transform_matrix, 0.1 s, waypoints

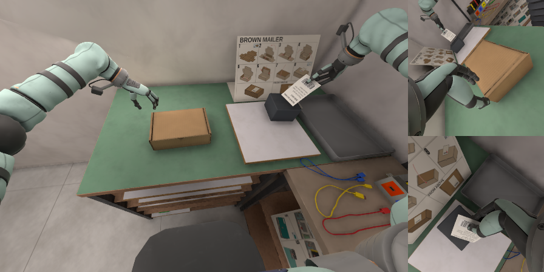R 599 -506 193, 25 64 -73, 2 -75 -66, 0, tips 13 33 103, 20 40 104, 4 43 105. L 608 147 122, 0 -2 -100, 6 100 -2, 44, tips 13 -11 104, 18 -68 105, 4 -67 105. Base. Head -8 44. Camera 161 -12 502, 59 -10 -80, -14 -99 2
right matrix: 0.969 0.019 0.248 0.599 -0.149 -0.752 0.642 -0.506 0.199 -0.659 -0.725 0.193; gripper: 0.000; thumb: 0.013 0.033 0.103; index: 0.020 0.040 0.104; middle: 0.004 0.043 0.105
left matrix: -0.998 0.060 -0.001 0.608 0.060 0.998 -0.016 0.147 0.000 -0.016 -1.000 0.122; gripper: 0.044; thumb: 0.013 -0.011 0.104; index: 0.018 -0.068 0.105; middle: 0.004 -0.067 0.105
base: 0.000 0.000 0.000
head: -0.138 0.767

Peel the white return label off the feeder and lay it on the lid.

right matrix: 0.936 0.343 -0.076 0.594 0.295 -0.649 0.701 -0.457 0.191 -0.679 -0.709 0.192; gripper: 0.001; thumb: 0.016 0.043 0.099; index: 0.016 0.032 0.101; middle: 0.004 0.038 0.102
left gripper: 0.045; thumb: 0.014 -0.011 0.104
head: -0.136 0.767
